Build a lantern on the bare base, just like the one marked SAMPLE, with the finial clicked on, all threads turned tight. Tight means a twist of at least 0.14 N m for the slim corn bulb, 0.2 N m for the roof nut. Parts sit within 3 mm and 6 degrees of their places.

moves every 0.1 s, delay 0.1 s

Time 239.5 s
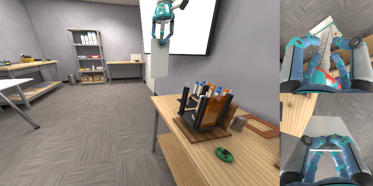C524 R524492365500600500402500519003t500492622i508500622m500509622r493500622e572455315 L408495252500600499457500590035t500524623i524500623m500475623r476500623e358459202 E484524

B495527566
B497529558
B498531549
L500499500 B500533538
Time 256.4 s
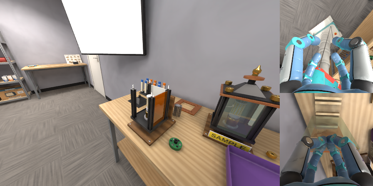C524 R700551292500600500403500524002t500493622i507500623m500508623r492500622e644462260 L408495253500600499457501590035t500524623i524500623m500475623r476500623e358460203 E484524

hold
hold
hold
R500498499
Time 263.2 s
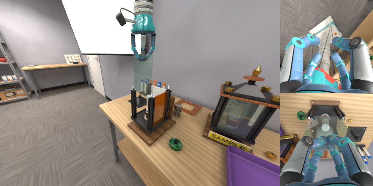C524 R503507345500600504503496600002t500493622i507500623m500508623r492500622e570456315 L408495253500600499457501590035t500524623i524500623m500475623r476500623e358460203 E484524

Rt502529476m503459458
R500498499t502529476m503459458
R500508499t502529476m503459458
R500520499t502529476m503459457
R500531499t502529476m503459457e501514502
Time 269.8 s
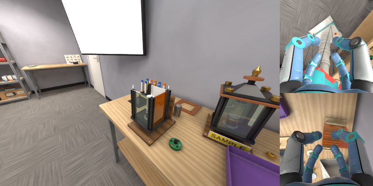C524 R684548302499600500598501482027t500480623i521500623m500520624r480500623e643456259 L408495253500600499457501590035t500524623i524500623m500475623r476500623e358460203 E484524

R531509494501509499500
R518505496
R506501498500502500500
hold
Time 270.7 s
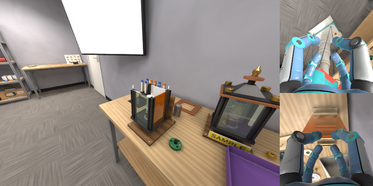C524 R696552300500600500596500471025t500481623i520500623m500519623r480500623e642463265 L408495253500600499457501590035t500524623i524500623m500475623r476500623e358460203 E484524

R498520499500502500500t500504500i495500500r505500500
R499519499t500504500i495500500m500495500r505500500e502515500
R500513500t500504500i495500500m500494500r505500500e502513499
Rt500504501i494500500r505500500
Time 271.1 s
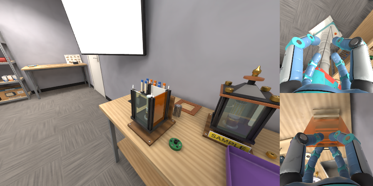C524 R695560299500600500595500469014t500486623i514500624m500513623r486500623e643469265 L408495253500600499457501590035t500524623i524500623m500475623r476500623e358460203 E484524

R499499500t500504501i499500500m500494500r505500500
Rt500505500m500494500r506500500
Ri501500499m500499499r501500499
Rt500511493i481500489m500484489r516500490
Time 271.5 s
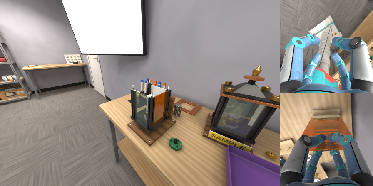C524 R695561299500600500595500469007t500490624i513500624m500509625r490500624e643469266 L408495253500600499457501590035t500524623i524500623m500475623r476500623e358460203 E484524

Rt500523483i466500475m500468473r531500474
R500498500t500531472i459500459m500459455r540500457
R500493499t500529474i461500460m500460457
R500488499m500461457
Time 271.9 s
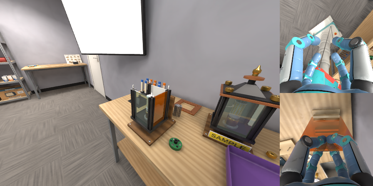C524 R695561299500600500595500469001t500493622i509500622m500507622r492500622e643468265 L408495253500600499457501590035t500524623i524500623m500475623r476500623e358460203 E484524

R501483499m500461458
R501479499
R500479500
R500480500
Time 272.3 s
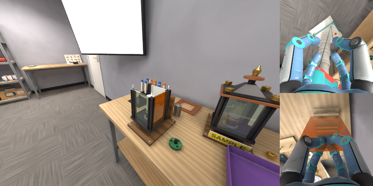C524 R695552299500600500595500469001t500493622i509500622m500507622r492500622e643463263 L408495253500600499457501590035t500524623i524500623m500475623r476500623e358460203 E484524

R500486500
hold
R500498499
hold
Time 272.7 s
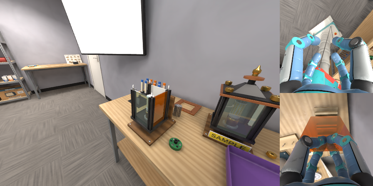C524 R695549299500600500595500469001t500493622i509500622m500507622r492500622e643461262 L408495253500600499457501590035t500524623i524500623m500475623r476500623e358460203 E484524

R499497499
R492491503
R483482509
R474474514
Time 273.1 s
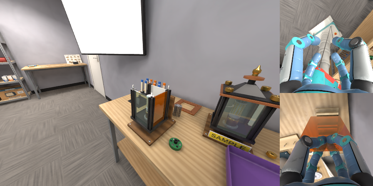C524 R691546301500600500595500469001t500493622i509500622m500507622r492500622e643457259 L408495253500600499457501590035t500524623i524500623m500475623r476500623e358460203 E484524

R468469516t500527476
R464466516
R464466515
R463466514
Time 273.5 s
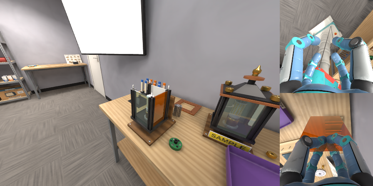C524 R674530310500600500595500469001t500493622i509500622m500507622r492500622e642448252 L408495253500600499457501590035t500524623i524500623m500475623r476500623e358460203 E484524

R463466513499500500500
R463466511
R462466509
R461465507
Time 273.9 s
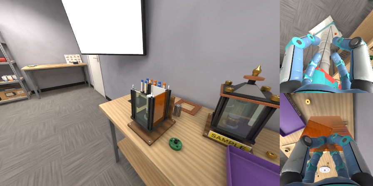C524 R657516315501600500595499469001t500493622i509500622m500507622r492500622e641443247 L408495253500600499457501590035t500524623i524500623m500475623r476500623e358460203 E484524

R462465505
R461465503i461501460m499461457r538501459
R461466501
R461465500
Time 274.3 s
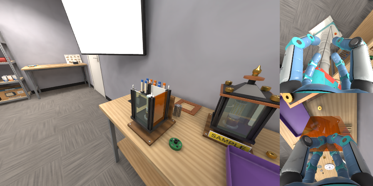C524 R642503316500600500595500469001t500493622i509500622m500507622r492500622e640441244 L408495253500600499457501590035t500524623i524500623m500475623r476500623e358460203 E484524

R461465499
R461467497
R460468494
R459468491
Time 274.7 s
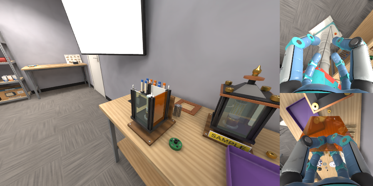C524 R624488315500600500595500469001t500493622i509500622m500507622r492500622e640440244 L408495253500600499457501590035t500524623i524500623m500475623r476500623e358460203 E484524

R460468490
R461469488500500500500
R462470488
R468474489t499527477i461501460m499461457r538501459
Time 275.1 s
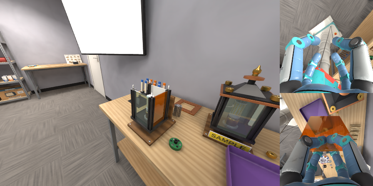C524 R606475311500600500595499469001t500493622i509500622m500507622r492500622e640441249 L408495253500600499457501590035t500524623i524500623m500475623r476500623e358460203 E484524

R475480491t499527477i461501460m499461457r538501459
R485488495t499527477i461501460m499461457r538501459
Rt499527477i461501460m499461457r538501459
R500498499t499527477i461501460m499461457r538501459
